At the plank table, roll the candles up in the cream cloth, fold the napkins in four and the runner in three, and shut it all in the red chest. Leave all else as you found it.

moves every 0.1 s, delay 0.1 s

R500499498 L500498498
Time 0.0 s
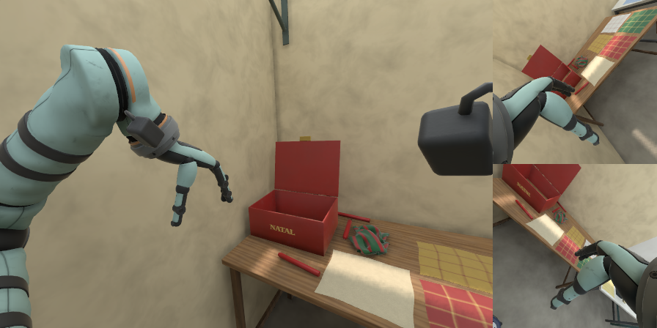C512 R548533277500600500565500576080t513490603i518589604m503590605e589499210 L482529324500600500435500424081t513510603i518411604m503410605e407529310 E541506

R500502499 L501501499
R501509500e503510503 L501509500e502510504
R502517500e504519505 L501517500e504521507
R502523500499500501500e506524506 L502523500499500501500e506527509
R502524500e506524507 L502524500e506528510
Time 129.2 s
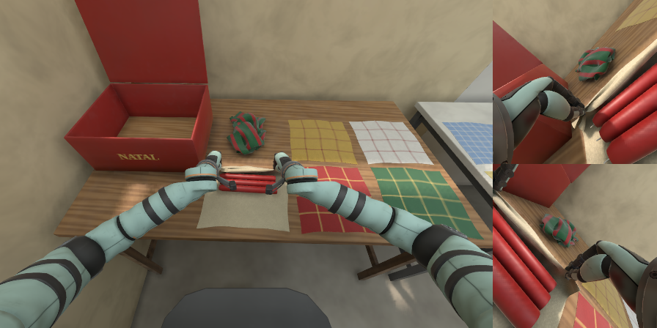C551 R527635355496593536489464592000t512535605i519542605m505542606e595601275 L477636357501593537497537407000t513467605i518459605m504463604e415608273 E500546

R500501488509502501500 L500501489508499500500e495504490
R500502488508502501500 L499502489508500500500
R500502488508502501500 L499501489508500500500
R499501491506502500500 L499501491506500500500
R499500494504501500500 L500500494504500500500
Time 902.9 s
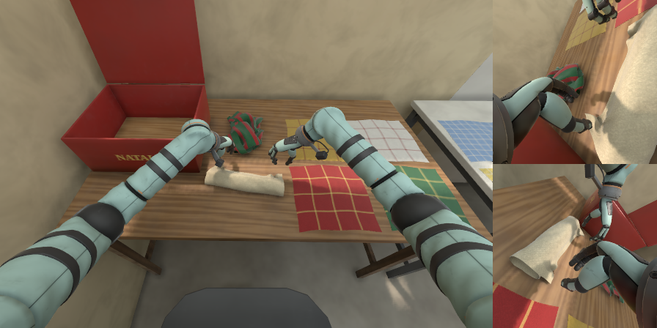C551 R533626356500600500403500523026t512520605i518559605m503559605e590590288 L482632367493600506443501418059t513496605i518424605m503424606e425597289 E500546

R521487479500503500500 L503489496498494497500
R522490477499503500500 L503489496498493496500
R521492477499503500500e521502481 L504489495498493496500
R521492477499503501500 L506491493498493497500
R521492477499503501500 L508493490499493499500
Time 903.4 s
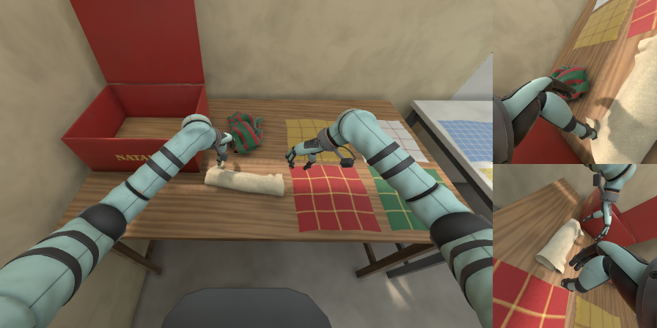C551 R545621345500600501404500529026t512520605i518559605m503559605e604591277 L485627365499600501454501411075t513504605i518417605m503417605e427598289 E500546

R520492477499503500500 L510495487499493500500
R520492477499503500500 L512497484500492500500
R521492477499503500500 L513498483500492500500
R521492477500503500500 L513497483500492500500
R520492478500502500500 L513498483500492500500
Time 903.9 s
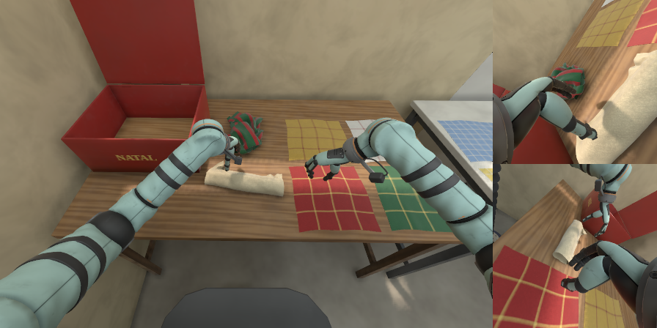C551 R556617332500600501406500535026t512520605i518559605m503559605e616588264 L491626358499600500468500405075t513504605i518417605m503417605e432602286 E500546

R515493482499502500500 L513498483500492500500
R510495488 L512499483500493500500e510505496
R505497494 L510504486500494500500e503502499
L507508489500496500500e502502499
L503509493e501503497
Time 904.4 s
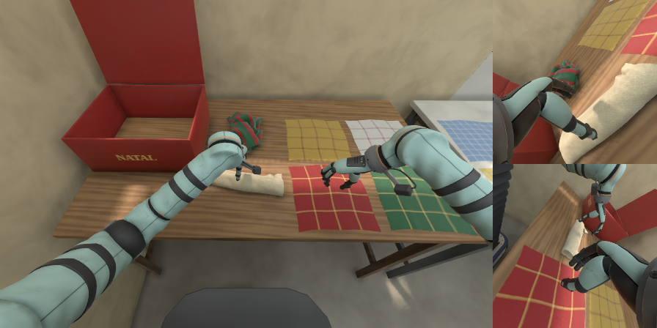C551 R563615326500600500407500537026t512520605i518559605m503559605e621585258 L498627350499600501481500402075t513504605i518417605m503417605e435605284 E500546

L501508496e500502498
L500504498
hold
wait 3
R498498499 L498499499
hold
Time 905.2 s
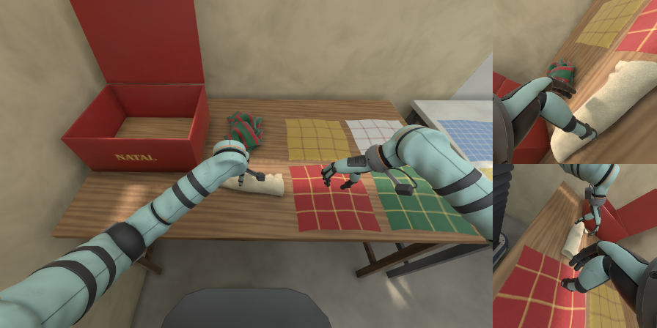C551 R563615326500600500407500537026t512520605i518559605m503559605e621585258 L498630348499600500482500402075t513504605i518417605m503417605e435606283 E500546

L498498499
hold
hold
L500503499
L500508499500499500500
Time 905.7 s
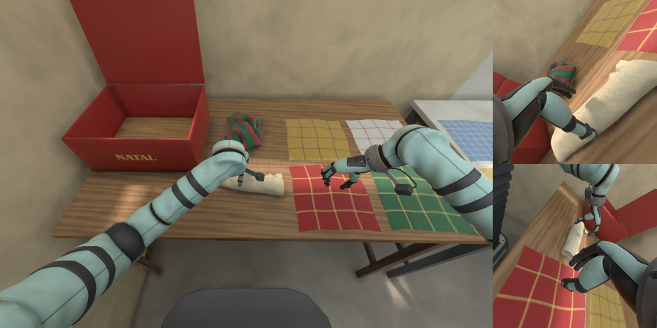C551 R562615326500600500407500537026t512520605i518559605m503559605e621585258 L498630348499600500482500402075t513504605i518417605m503417605e435606283 E500546

L499511499
L500513499
L500514499500500499500
L500514498
L499514498
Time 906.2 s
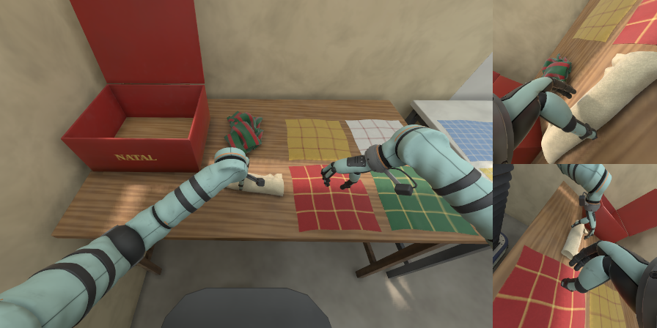C551 R562615326500600500407500537026t512520605i518559605m503559605e621585258 L498638348500600500483500402075t513504605i518417605m503417605e435607281 E500546

L499513499
L499510499
L499506498
L499502498
hold
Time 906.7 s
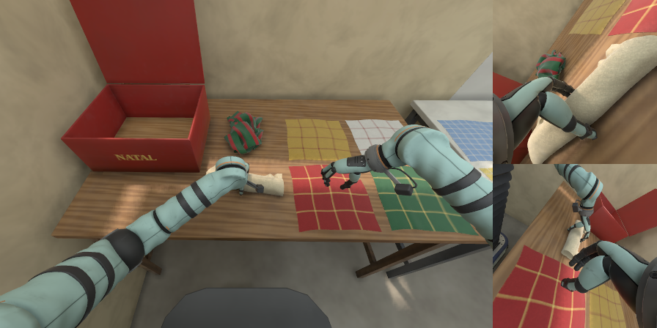C551 R562615326500600500407500537026t512520605i518559605m503559605e621585258 L498644348500600500483500402075t513504605i518417605m503417605e435608280 E500546

hold
Lt500497500i500503500m500502500
Lt500495500i500505500m500505500
hold
Lt500496500i500504500m500505500
Lt500495500i500505500m500505500
Lm500505500
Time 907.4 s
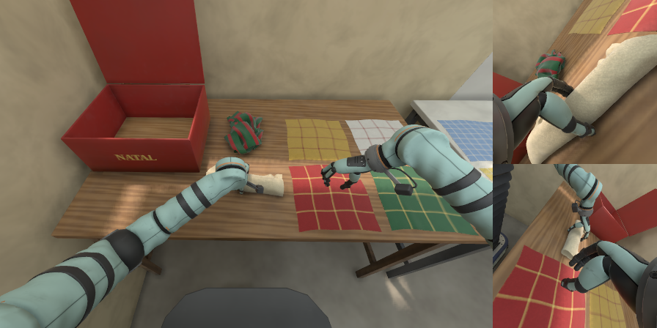C551 R562615326500600500407500537026t512520605i518559605m503559605e621585258 L498644348500600500482500402064t513499605i518422605m503422605e435608280 E500546

Lt500495500i500505500m500505500
Lt500496500i500505500m500505500
Lt500496500i500505500m500505500
Lt500495500i500505500m500505500
Li500505500m500505500
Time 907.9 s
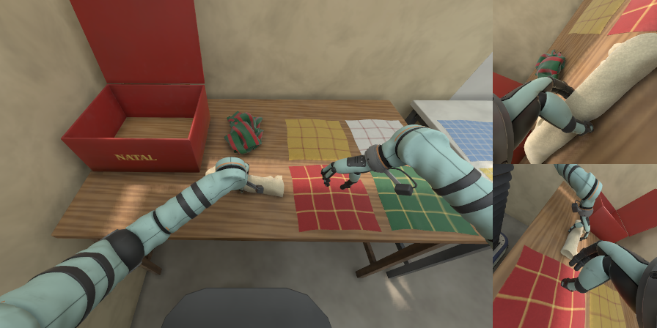C551 R562615326500600500407500537026t512520605i518559605m503559605e621585258 L498644348500600500482500402053t513494605i518429605m503429605e435608280 E500546

Lt500495500i500505500m500505500
Li500505500m500505500
Lt500495500i500505500m500505500
Li500505500m500506500
Lt499500500i500505500
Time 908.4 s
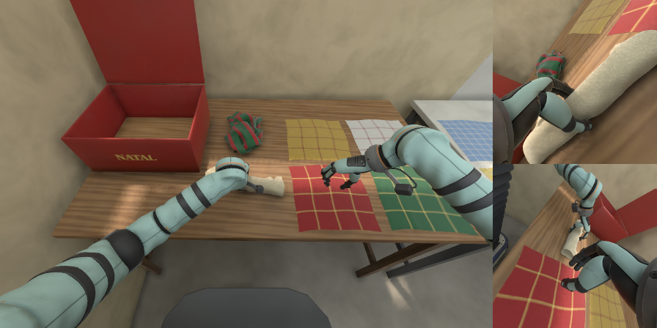C551 R562615326500600500407500537026t512520605i518559605m503559605e621585258 L498644348500600500482500402046t513492605i518433606m503433606e435608280 E500546

Li500505500m500506499
Li500506500m500501499
Lt500499500i500507500
Lt500499500
Li500503499m500501500
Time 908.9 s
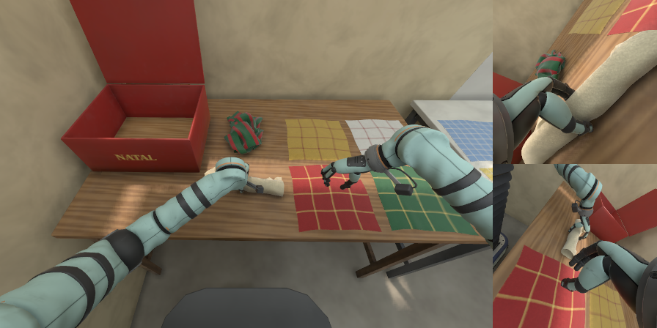C551 R562615326500600500407500537026t512520605i518559605m503559605e621585258 L498644348500600500483500402046t512495605i518437606m503435605e435608280 E500546

Lt501493500i499506499m500502500
Lt501488500i499508498m500504500
Li499509498m500503499
Lt501488499
Lm500503499
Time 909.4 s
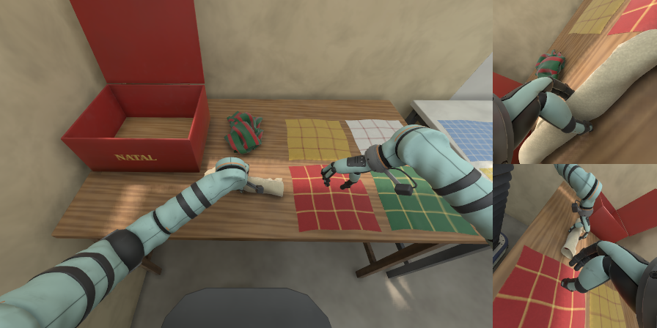C551 R562615326500600500407500537026t512520605i518559605m503559605e621585258 L498644348500600500482500402040t513492605i518440605m503438605e435608280 E500546

Lt500490499i500508499
Lm500503500
Lt500490499i500508499
Lt501489499i500508499m500503500
hold
hold
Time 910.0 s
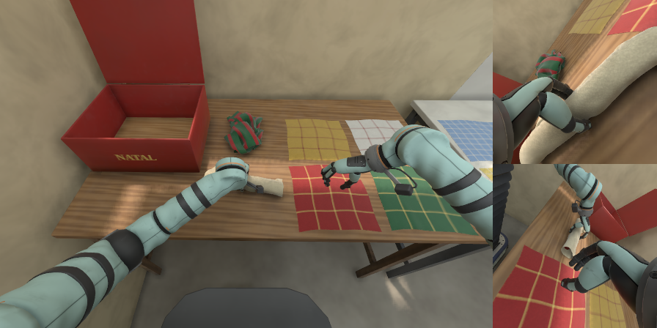C551 R562615326500600500407500537026t512520605i518559605m503559605e621585258 L498644348500600500483500402036t513490604i518442605m503441605e435608280 E500546

Li499508498
Lt501488499m500503499
hold
hold
hold
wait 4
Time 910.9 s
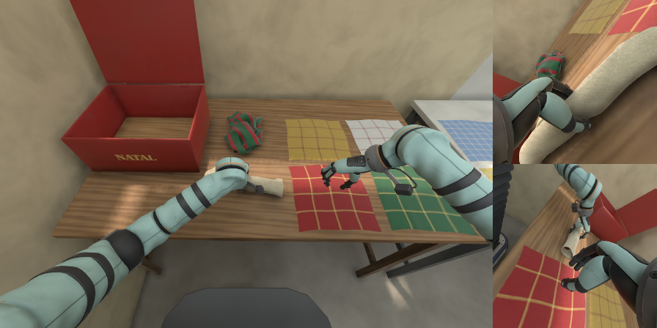C551 R562615326500600500407500537026t512520605i518559605m503559605e621585258 L498644348500600500482500402036t513491604i517443605m503442604e435608280 E500546

hold
L499497499
L499496499
L500495499i500508499
L500495499
L499495499t500489499
L499495499i500508498m501502500
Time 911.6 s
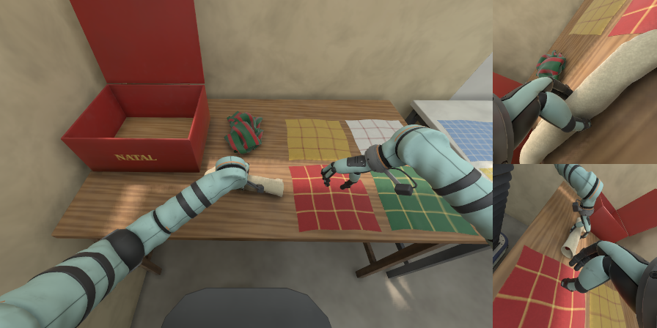C551 R562615326500600500407500537026t512520605i518559605m503559605e621585258 L499643348500600500483500402032t513488604i518444605m503443604e435608280 E500546

L499496499t500490499
L499496499t501490499i499509498m500503500
L499495499i499509498
L499495499
Lt501491499i500510498m500503499
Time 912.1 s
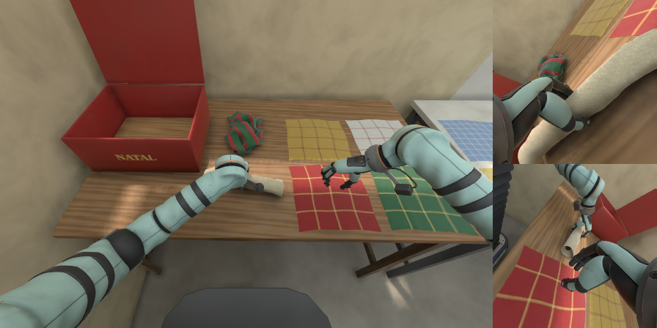C551 R562615326500600500407500537026t512520605i518559605m503559605e621585258 L498642348500600500482500402029t513485604i518443605m503443605e435608280 E500546

hold
hold
hold
hold
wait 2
L499495499
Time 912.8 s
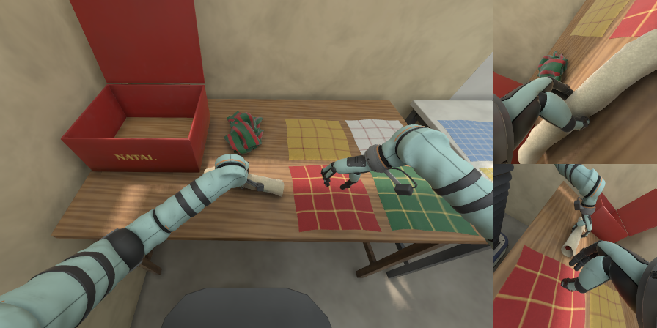C551 R562615326500600500407500537026t512520605i518559605m503559605e621585258 L498641348500600500482500402028t513485604i518443606m503444605e435608280 E500546

L499493499
L500493499
L500493499
L499493499
L499493499e499496504
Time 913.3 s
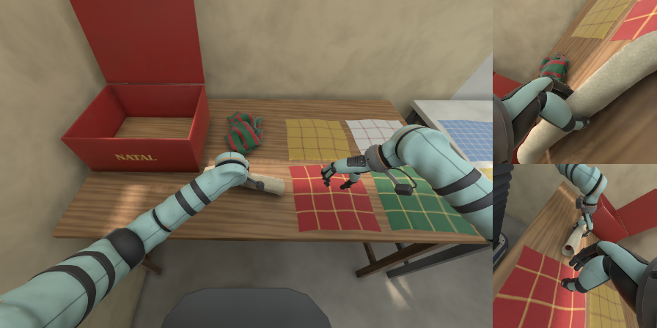C551 R562615326500600500407500537026t512520605i518559605m503559605e621585258 L499639348500600500483500402028t513485604i518443606m503444605e435608281 E500546

L499493499
L499493499
L499493499
L499493499
L499493499
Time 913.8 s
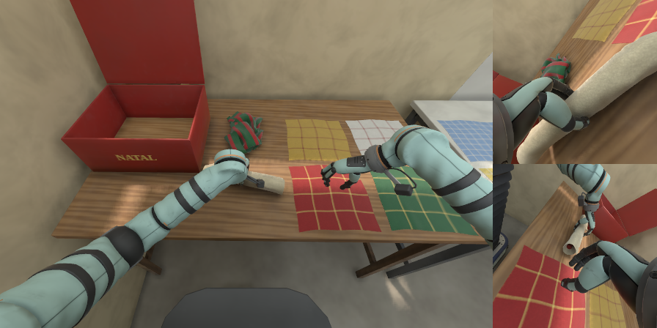C551 R562615326500600500407500537026t512520605i518559605m503559605e621585258 L499637348500600500483500402028t513485604i518443606m503444605e435607281 E500546

L499493499
hold
hold
hold
R499496499 L500495499e505500498
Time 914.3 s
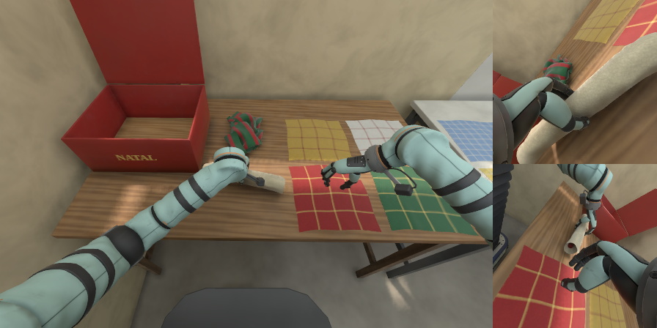C551 R562615326500600500407500537026t512520605i518559605m503559605e621585258 L498635348500600500482500402028t513485604i518443606m503444605e435607282 E500546

R499489499e506479501 L500488499e512498491
R499480498501500500500e509461502 L499479499e517492485
R499474498e507457501 L499474498e520486484
R499472498e505458502 L499472498e521484485
R499476499e502465502 L499475499e517483488
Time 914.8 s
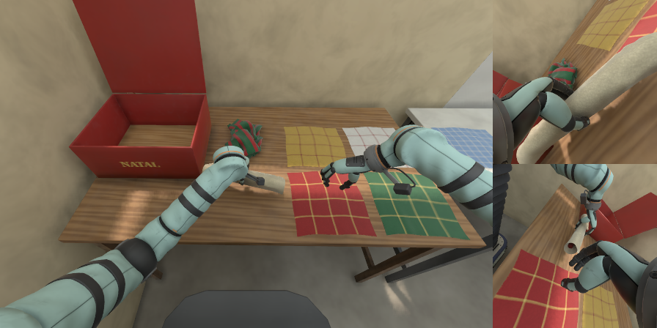C550 R562613329500600501407500537026t512520605i518559605m503559605e625576263 L499633352500600500482500402028t513485604i518443606m503444605e444611278 E500546

R499480500e500472501 L499480499e513482490
R499481500e500474501 L499481499e514482489
R499483499e500474500 L499483499e517482488
R499488499e499479500 L499489499e516484487
Re499489501 Le513492491
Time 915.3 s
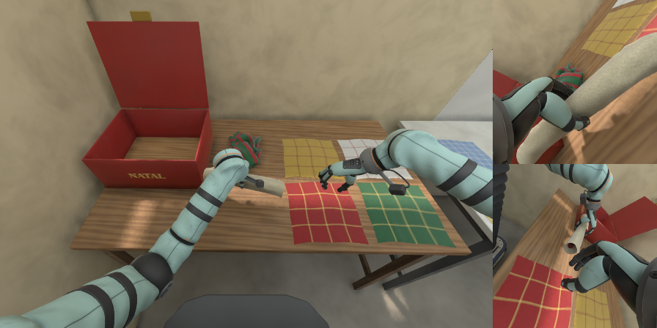C548 R562616333500600501407500537026t512520605i518559605m503559605e625573266 L498636355500600500482500402028t513485604i518443606m503444605e452614275 E500546

R499499498
hold
R499498500
hold
hold
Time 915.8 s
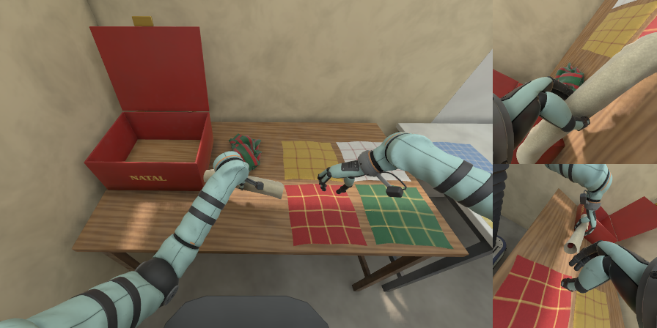C548 R562617333500600500407500537026t512520605i518559605m503559605e625572266 L498637355500600500483500402028t513485604i518443606m503444605e454614274 E500546

hold
L499490498e498498505
L499482499e494495510
L499477499500501500500e493493513
L498473499500502500500e493492514
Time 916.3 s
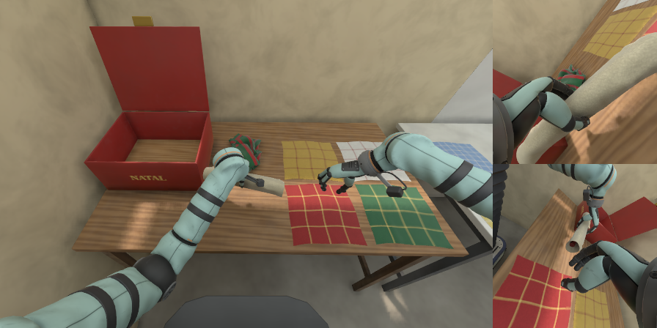C548 R562617334500600501407500537026t512520605i518559605m503559605e625572266 L498631355500600500482500402028t513485604i518443606m503444605e451613277 E500546

L498471499500502500500e494491515
L498471500500502500500e493489516
L496472501500503499500e491488517
L493473503499504499500e488488517
L491478504500506500500e484487517
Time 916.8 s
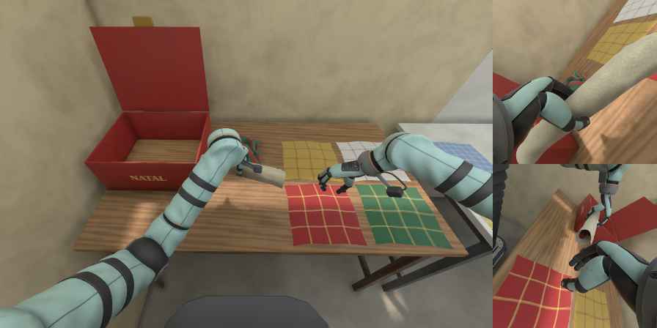C548 R562617333500600501407500537026t512520605i518559605m503559605e625572266 L497617356501600500477500403028t513485604i518443606m503444605e446607285 E500546

L490484505500508500500e479487516
L488488506500509500500e475486515
L486491506500510500500e475486513
L485493507500510500500e479489509
L484494508500509499500e485492506
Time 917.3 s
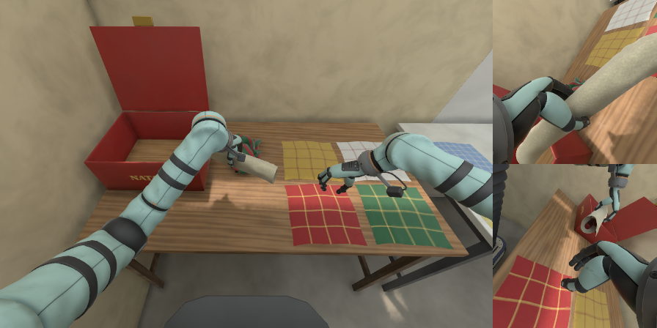C548 R562617333500600501407500537026t512520605i518559605m503559605e625572266 L491612360500600500460500408028t513485604i518443606m503444605e434600292 E500546

L485494508499509499500e487493505
L485495508500510500500e489492504
L484495508500509500500e489493503
L485495507500509500500
L484495508500510500500
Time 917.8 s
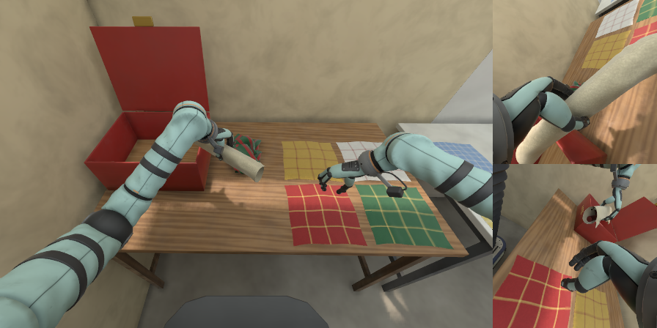C548 R563617333500600501407500537026t512520605i518559605m503559605e625572266 L483610365500600500444500417028t513485604i518443606m503444605e427597294 E500546

L484494508500510499500
L484495508500509500500
L485495508500509500500
L485494507500509500500
L485494507501509500500
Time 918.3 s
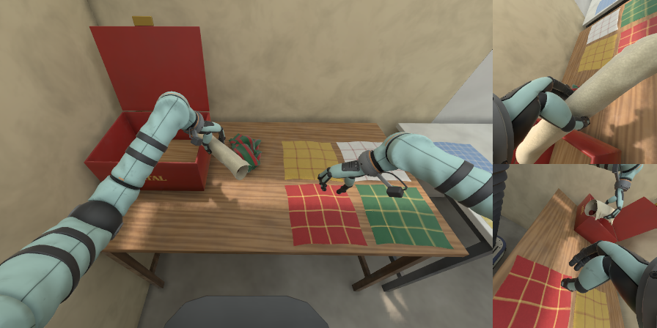C548 R563617333500600501407500537026t512520605i518559605m503559605e625572266 L475608370500600499430500429028t513485604i518444606m503444605e423592297 E500546

L484495508501509500500
L484495508500510500500m500503499
L485494507500510500500
L486495507500509500500
L488495505500506500500
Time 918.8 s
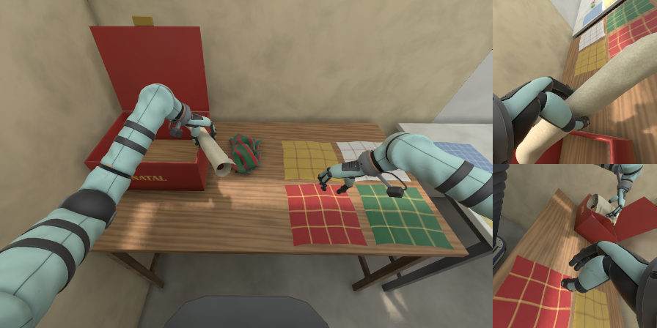C548 R563617333500600501407500537026t512520605i518559605m503559605e625572266 L467607376500600500418500443028t513484604i518444606m503444605e422587300 E500546

L492496503500504500500
L496496501
hold
hold
hold
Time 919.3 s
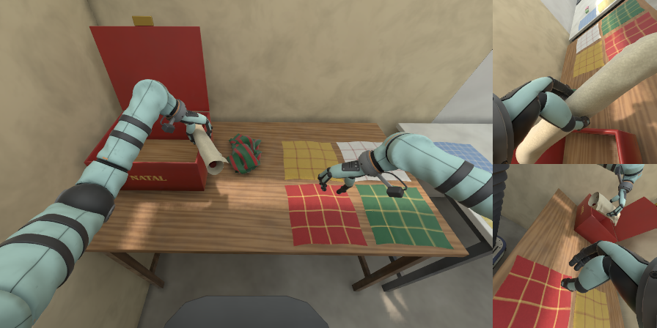C548 R563617333500600501407500537026t512520605i518559605m503559605e625572266 L464606377500600500416500446028t513484604i518444606m503444605e422585301 E500546

hold
hold
hold
L500498498
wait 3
L498498498
B500501498
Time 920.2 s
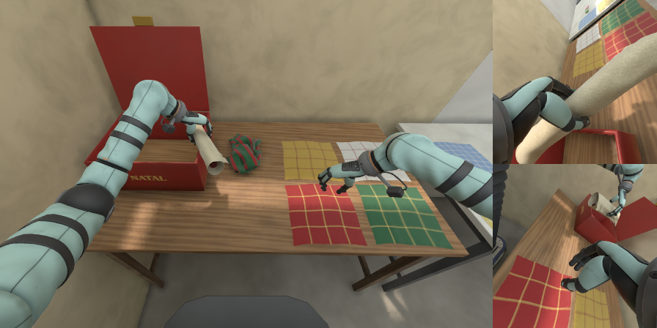C548 R563617333500600501407500537026t512520605i518559605m503559605e625572266 L464606377500600500416500446028t513484604i518444606m503444605e421585301 E500546

L497497498 B500501496
L496497497500499500500 B500502495
L496498497 B500502495
L495498497500499500500 B500503494
L494498497500498500500 B500503492
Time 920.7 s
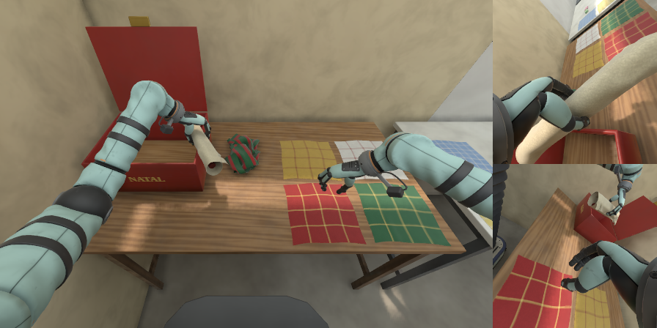C548 R563617333500600501407500537026t512520605i518559605m503559605e625572266 L463606376500600500416500445028t513484604i518444606m503444605e420586300 E500546

L493498496500498500500 B500504490
L493498495500498500500 B500504490
L492497495500498500500 B500504489
L492497495500498500500 B500505488
L491498495500497500500 B500505487
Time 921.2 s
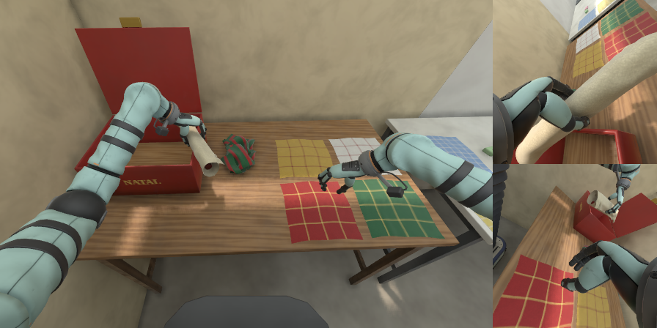C548 R563617333500600501407500537026t512520605i518559605m503559605e625572266 L459606374500600500419500442028t513484604i518444606m503444605e417587298 E500546

L490498495500497500500 B500505486
L491498495500497500500 B500506485
L491497494500497500500 B500506484
L489498493500497500500 B500506484
L489498493500497500500 B500507484
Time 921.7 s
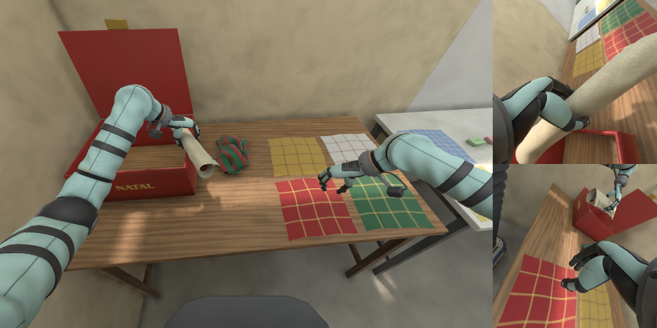C548 R563617333500600501407500537026t512520605i518559605m503559605e625572266 L454606372500600500422500437028t513484604i518444606m503444605e412589295 E500546

L490498493500497499500 B500507483
L490498493500497500500 B501506483
L490497493500497500500 B501507483
L490498493499496500500 B500507483
L490498493500496500500 B500507483
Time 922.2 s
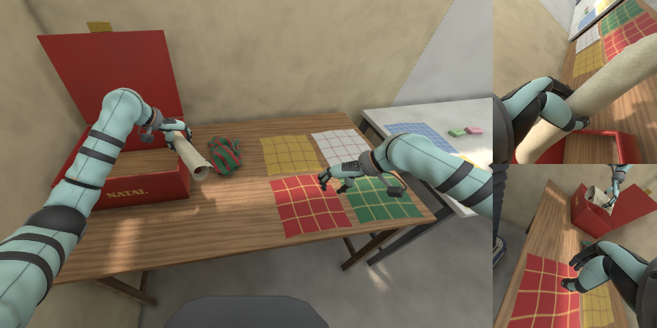C548 R563617333500600501407500537026t512520605i518559605m503559605e625572266 L449606368500600499427500432028t513484604i518444606m503444605e408591291 E500546

L490497492500497500500e496505494 B500507483
L490498492500497500500e496504494 B500506483
L491498492500497500500 B500506483
L491498493500497500500 B500506483
L491498493500497500500 B500506484
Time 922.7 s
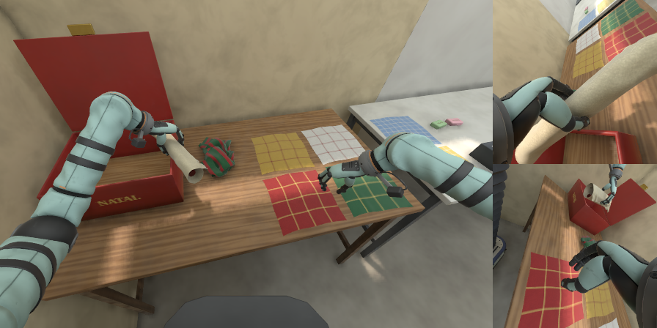C548 R563617333500600501407500537026t512520605i518559605m503559605e625572266 L443606365500600500431500428028t513484604i518444606m503444605e404593287 E500546

L492498493499497500500 B500506485
L492498493499497500500 B500506485
L492498493500497500500 B500506486
L493498493 B500505487
L494497493500498500500 B500505488
